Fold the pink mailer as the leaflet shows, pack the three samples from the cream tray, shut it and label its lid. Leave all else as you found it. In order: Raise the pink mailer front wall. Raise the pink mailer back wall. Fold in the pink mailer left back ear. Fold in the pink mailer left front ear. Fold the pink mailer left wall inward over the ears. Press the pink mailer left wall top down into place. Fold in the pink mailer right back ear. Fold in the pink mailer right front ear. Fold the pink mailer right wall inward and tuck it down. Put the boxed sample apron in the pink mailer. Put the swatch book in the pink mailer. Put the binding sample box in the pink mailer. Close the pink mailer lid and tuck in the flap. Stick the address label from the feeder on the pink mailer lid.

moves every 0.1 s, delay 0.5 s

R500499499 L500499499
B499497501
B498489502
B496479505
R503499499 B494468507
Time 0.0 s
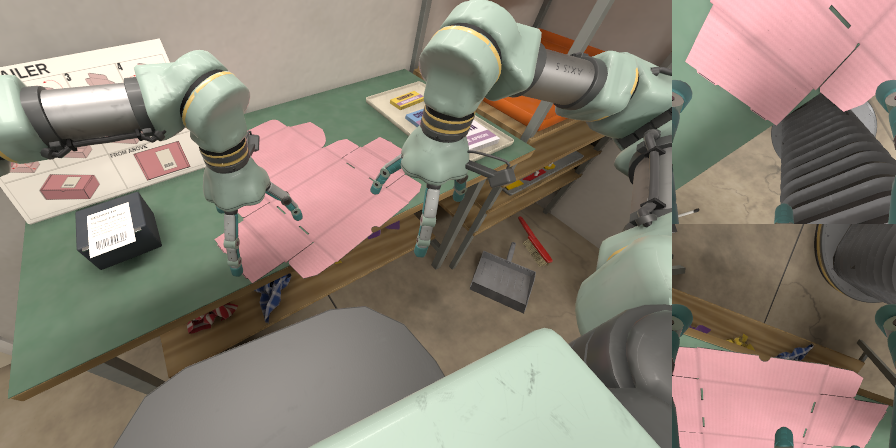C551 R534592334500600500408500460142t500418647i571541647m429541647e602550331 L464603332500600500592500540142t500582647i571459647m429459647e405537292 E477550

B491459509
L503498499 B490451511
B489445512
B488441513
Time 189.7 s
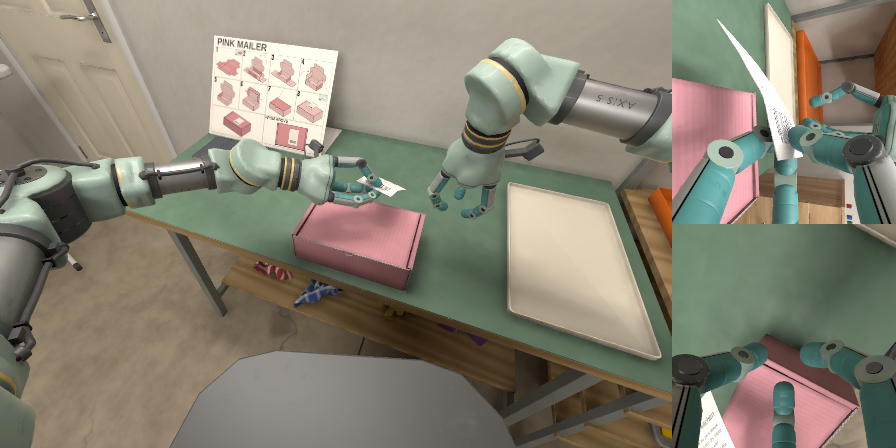C546 R556595355509598518459520411030t500477646i520512647m480512646e609542304 L518594364595529510523410536000t500512646i504500646m494498646e405565318 E504546

hold
hold
hold
hold
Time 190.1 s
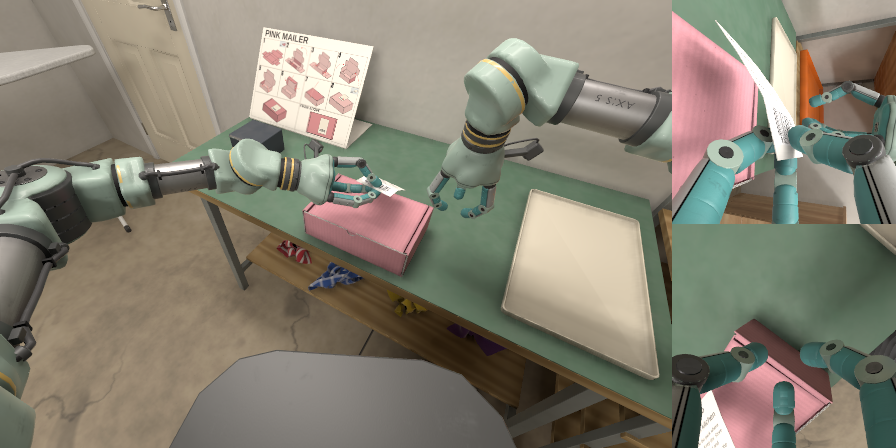C546 R556595355508598518459520411030t500477646i520512647m480512646e608542305 L518594365595529510524410536000t500512646i504500646m494498646e404565319 E504546

hold
hold
hold
hold
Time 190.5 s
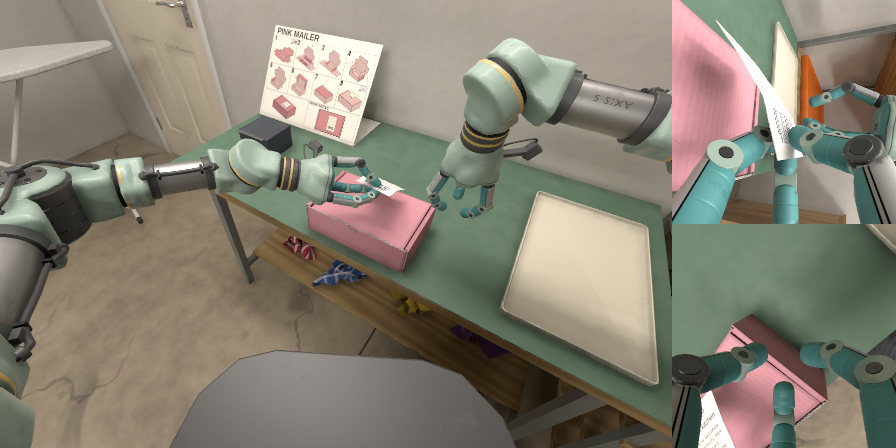C546 R556595355508598518459520411030t500477646i520512647m480512646e608542304 L518595365595529510523410536000t500512646i504500646m494498646e405565318 E504546

R489498515500504500500 L502507503
R479498530500508500500 L504515505
R470500540500510500500 L504520505501500499500
R467502540501509500500 L501520502502499498500
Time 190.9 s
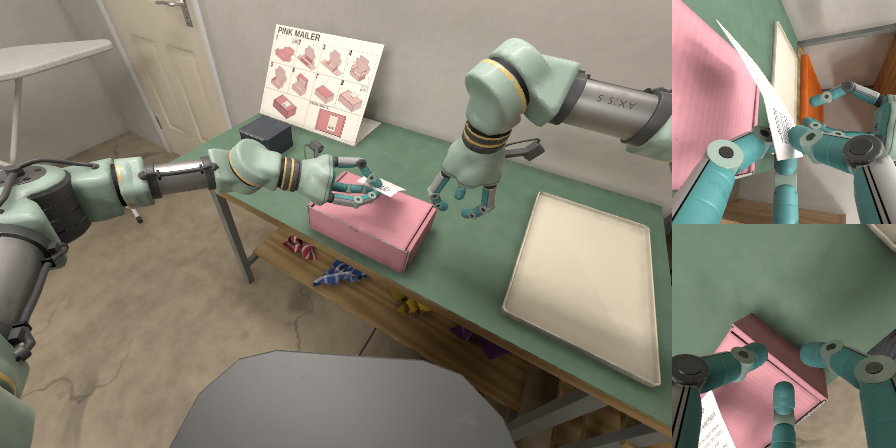C546 R556595355508598518459520411030t500477646i520512647m480512646e609542304 L518594364595529510524410536000t500512646i504500646m494498646e405565318 E504546

R466505536501507499500 L499517498503499498500
R467507531501505499500 L498514495504500498500
R468509526 L497512494504500498500
R469511523 L497513494504500498500
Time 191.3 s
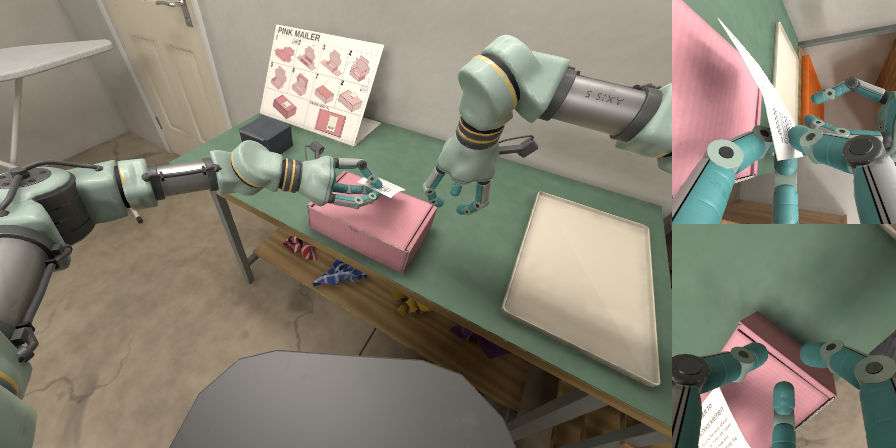C546 R554594359509598517455519413030t500477646i520512647m480512646e605542307 L519596365595529510524410536000t500512646i504500646m494498646e406567319 E504546

R469512521 L497512494503500498500
R470512520 L497512494503500498500
R479508514 L498508495
R489504506
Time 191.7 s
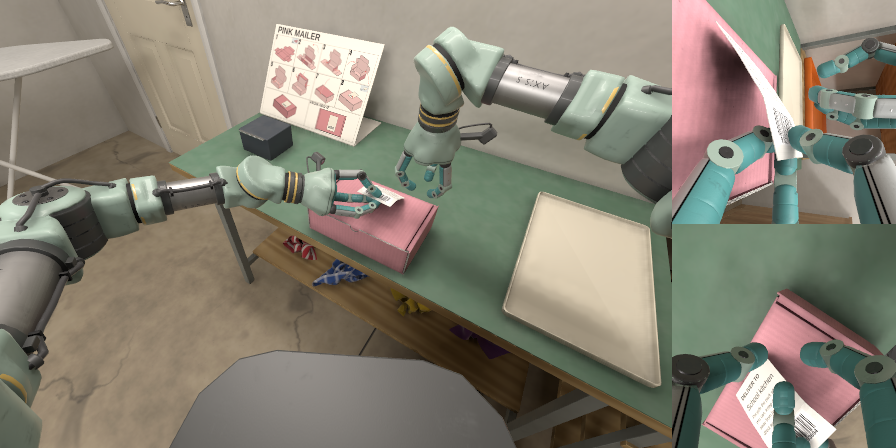C547 R543596371511598516448520417030t500477646i520512647m480512646e589542315 L519603365596527511521408533000t500512646i504500646m494498646e407574317 E504546

hold
R500499499
hold
hold
